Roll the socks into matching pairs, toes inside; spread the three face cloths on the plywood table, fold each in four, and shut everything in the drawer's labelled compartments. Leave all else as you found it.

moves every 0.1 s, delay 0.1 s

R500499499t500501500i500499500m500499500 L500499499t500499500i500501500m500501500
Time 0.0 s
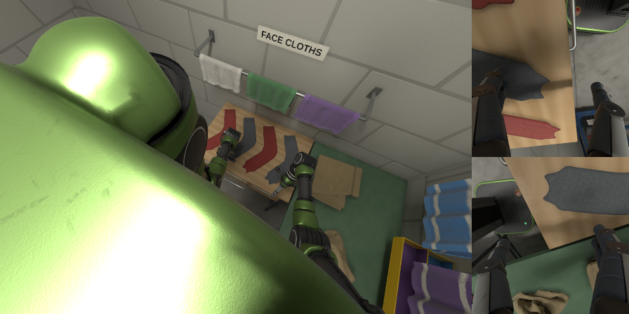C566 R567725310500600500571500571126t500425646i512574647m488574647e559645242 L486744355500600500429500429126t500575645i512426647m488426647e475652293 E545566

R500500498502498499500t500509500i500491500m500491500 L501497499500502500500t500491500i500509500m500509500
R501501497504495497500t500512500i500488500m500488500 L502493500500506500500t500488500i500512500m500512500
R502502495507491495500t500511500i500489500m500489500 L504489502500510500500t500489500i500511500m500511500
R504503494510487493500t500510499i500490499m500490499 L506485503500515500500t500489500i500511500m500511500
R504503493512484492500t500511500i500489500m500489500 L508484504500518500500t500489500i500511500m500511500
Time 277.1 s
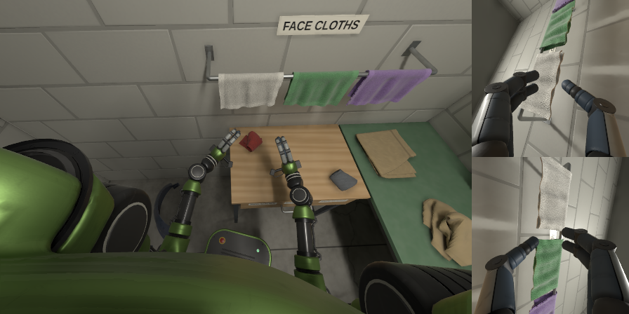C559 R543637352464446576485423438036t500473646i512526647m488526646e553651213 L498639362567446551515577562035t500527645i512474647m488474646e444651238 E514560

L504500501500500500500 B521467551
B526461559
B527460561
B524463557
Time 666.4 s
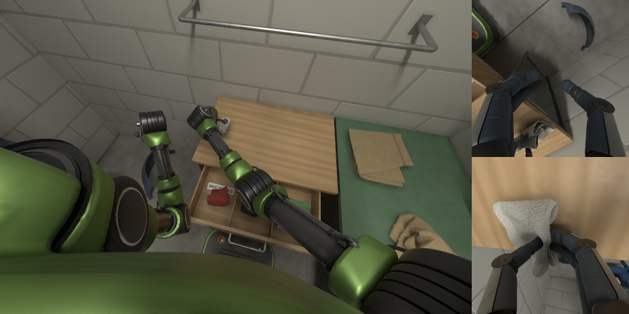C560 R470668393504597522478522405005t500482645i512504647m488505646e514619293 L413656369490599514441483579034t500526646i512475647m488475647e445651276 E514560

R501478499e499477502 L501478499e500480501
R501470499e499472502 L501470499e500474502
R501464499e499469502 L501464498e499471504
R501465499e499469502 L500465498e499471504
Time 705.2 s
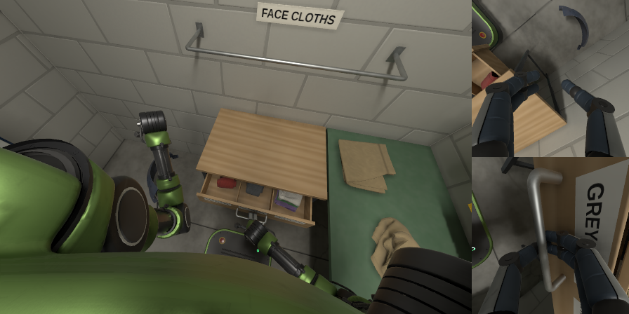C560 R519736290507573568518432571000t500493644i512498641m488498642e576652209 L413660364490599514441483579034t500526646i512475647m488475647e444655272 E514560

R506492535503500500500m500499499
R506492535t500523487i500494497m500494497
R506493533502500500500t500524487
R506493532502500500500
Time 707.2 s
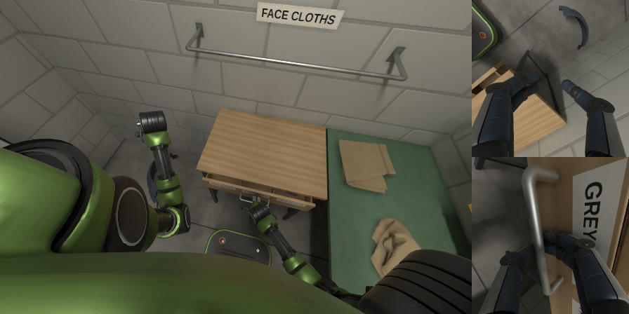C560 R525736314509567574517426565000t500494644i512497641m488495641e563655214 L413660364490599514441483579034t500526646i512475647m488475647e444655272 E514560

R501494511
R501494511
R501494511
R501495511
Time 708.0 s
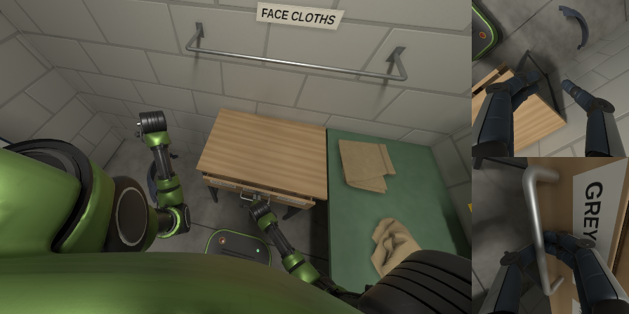C560 R526736316509567574517426565000t500494644i512497641m488496641e562656216 L413660364490599514441483579034t500526646i512475647m488475647e444655272 E514560

R501494511
R501494511
R501494511
R501494511
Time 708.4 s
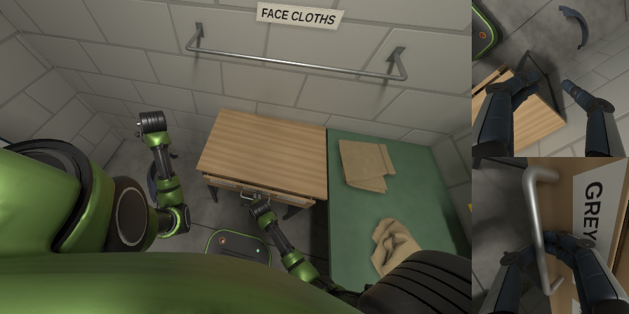C560 R526736318509567574517426565000t500494644i512497641m488496642e562656216 L413660364490599514441483579034t500526646i512475647m488475647e444655272 E514560

R501494511
R501494512
R501494512
R501494512
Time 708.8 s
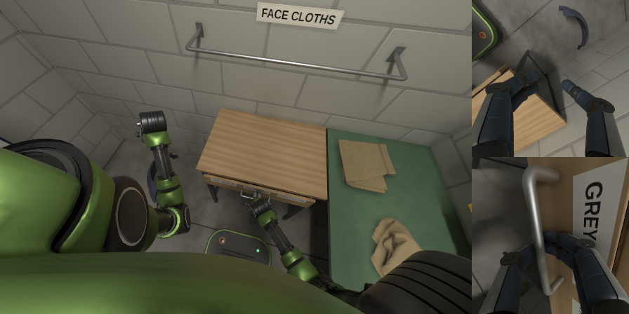C560 R527736319509567574517426565000t500494644i512497641m488496642e561656217 L413660364490599514441483579034t500526646i512475647m488475647e444655272 E514560

R501494512
R501494511
R501494511
R501494511
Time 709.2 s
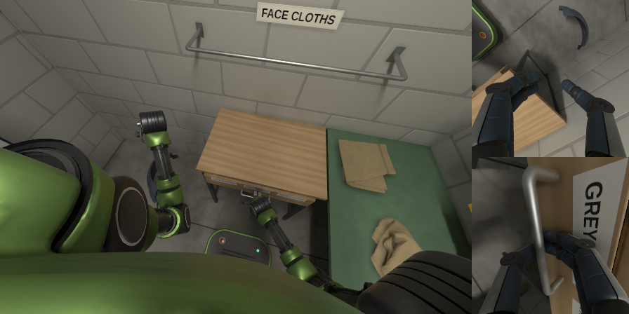C560 R527736321509567574517426565000t500494644i512497641m488496642e560656218 L413660364490599514441483579034t500526646i512475647m488475647e444655272 E514560

R501494511
R501494511
R501494511
R501494512
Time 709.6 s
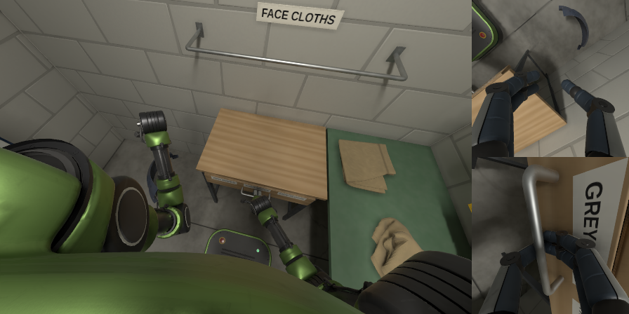C560 R527736322509567574517426565000t500494644i512497641m488496642e560656219 L413660364490599514441483579034t500526646i512475647m488475647e444655272 E514560

R501494512
R501494512
R501494511
R501494511
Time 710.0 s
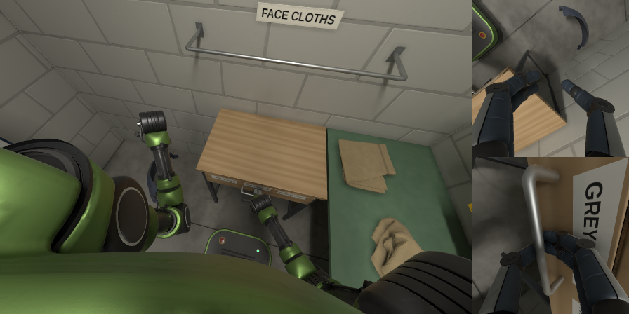C560 R528736324509567574517426565000t500494644i512498641m488496642e559656220 L413660364490599514441483579034t500526646i512475647m488475647e444655272 E514560

R501494511
R501494511
R501494511
R501494512
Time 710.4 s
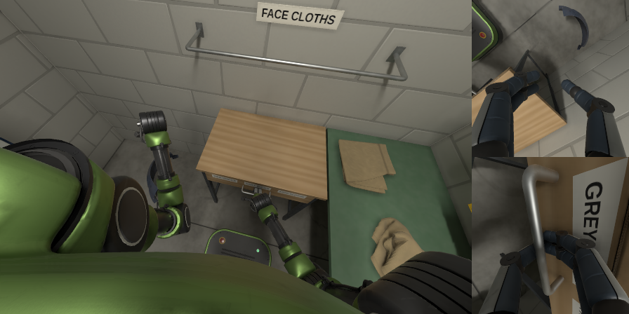C560 R528736325509567574517426565000t500494644i512497641m488496642e558656221 L413660364490599514441483579034t500526646i512475647m488475647e444655272 E514560

R501494513
R501500500500500500500
hold
hold
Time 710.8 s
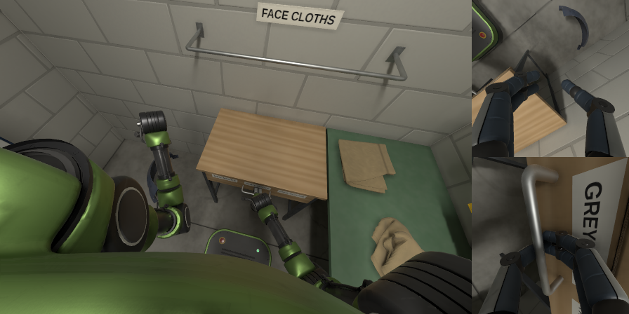C560 R528736326509566575517425564000t500494644i512497641m488495642e559656221 L413660364490598514441483579034t500526646i512475647m488475647e444655272 E514560

hold
hold
hold
R501498501
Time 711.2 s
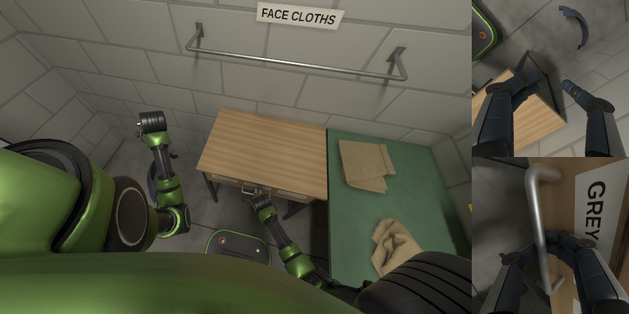C560 R528737324509566575516425564000t500496643i512499642m488497642e559656220 L413660364490599514441483579034t500526646i512475647m488475647e444655272 E514560

Rt500515491i500496498m500497498
R500498500t500499498i500509502m500511502
R500497498t500484502i500519504m500521504
R500496497t500481502i500523504m500523504
R500496496t500481503i500524505m500525505
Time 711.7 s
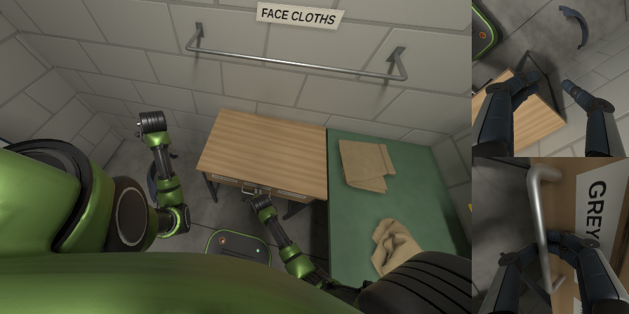C560 R528737324509566574516426565000t500493643i512503642m488501642e559656220 L413660364490599514441483579034t500526646i512475647m488475647e444655272 E514560

R499497498t500491501i500522504m500525504
R499497498t500498500i500520503m500523503
R499497498i500517502m500521503
R499496498i500514502m500519503
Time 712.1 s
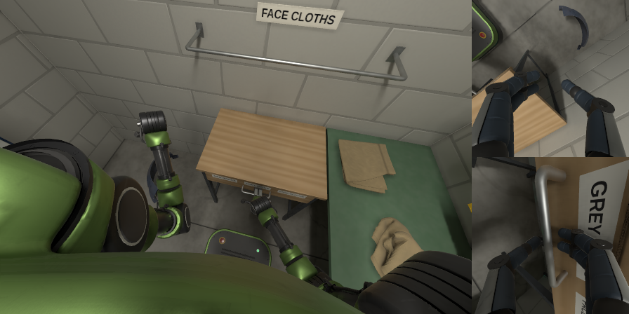C560 R528736322509567574516426565028t500476646i512522646m488520645e560656219 L413660364490599514441483579034t500526646i512475647m488475647e444655272 E514560

R499496498m500516502
R499497498m500514502
Ri500507501m500512502
Ri500504501m500509502
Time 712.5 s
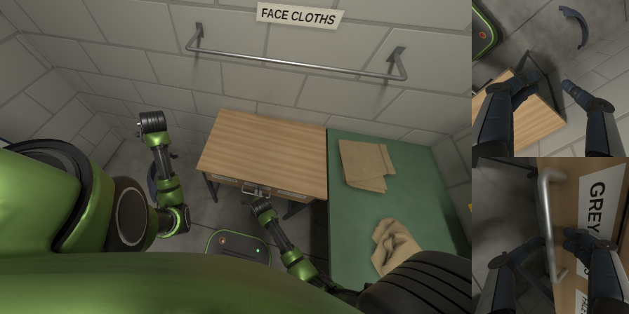C560 R527736320509567574517426565034t500477645i512529647m488527646e560656217 L413660364490599514441483579034t500526646i512475647m488475647e444655272 E514560

Ri500502501
Ri500500501m500506502
Ri500499501m500505502
Ri500498500m500504502
Ri500497500m500504502
Ri500496499m500503501
R500499500i500495499m500503501
R500498499m500502501
R499496497
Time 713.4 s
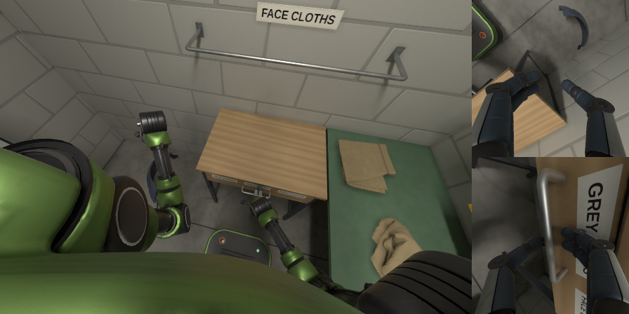C560 R527735320509566574517426565031t500477645i512525647m488526648e561656217 L413660364490599514441483579034t500526646i512475647m488475647e444655272 E514560

R499493494m500501501
R499491490m500501500
R499490487m500497499
R499489486m500496498
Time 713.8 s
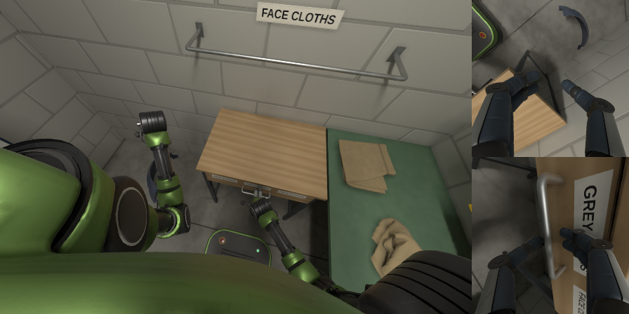C561 R527733318509567574517426565031t500477645i512523647m488526648e561656215 L413660364490599514441483579034t500526646i512475647m488475647e444655272 E514560

R499488485m500496499
R499487484
R499485484
R500484482499500500500
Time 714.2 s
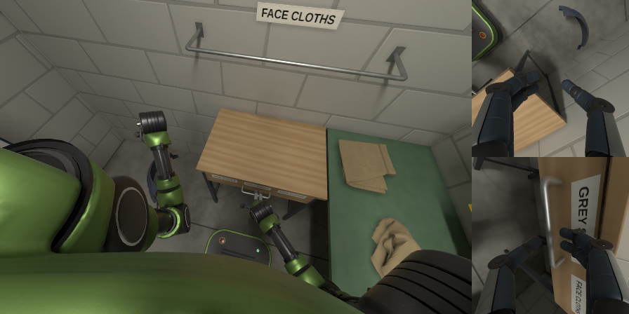C560 R526729313509567574517426565029t500477645i512523647m488522647e564655211 L413660364490599514441483579034t500526646i512475647m488475647e444655272 E514560

R501483480
R503481478498500501500
R504480475
R506478473498499501500
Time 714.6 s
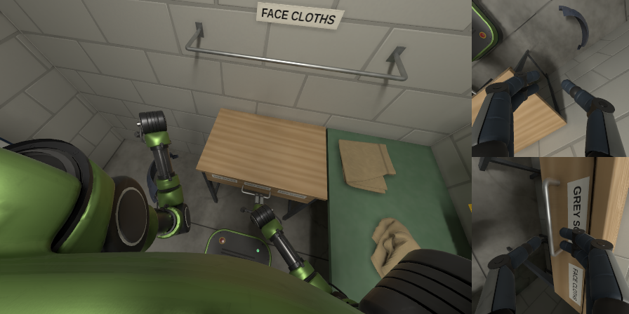C560 R527723307508568573517427566029t500477645i512523647m488522647e568653207 L413660364490599514441483579034t500526646i512475647m488475647e444655272 E514560

R507477471
R508476470
R507477471499500500500
R507479474
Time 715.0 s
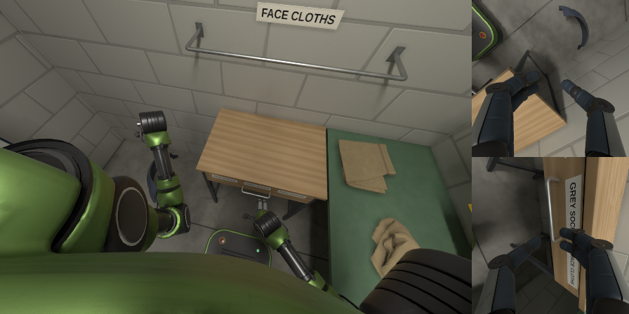C560 R529716297507569572517428567029t500477645i512523647m488522647e574650199 L413660364490599514441483579034t500526646i512475647m488475647e444655272 E514560

R506483479499500501500
R504488485
hold
R501497496
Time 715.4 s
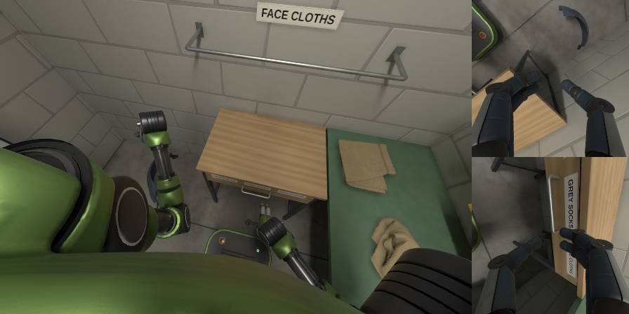C560 R531710291507570571517429568029t500477645i512523647m488522647e579647194 L413660364490599514441483579034t500526646i512475647m488475647e444655272 E514560

hold
hold
hold
hold
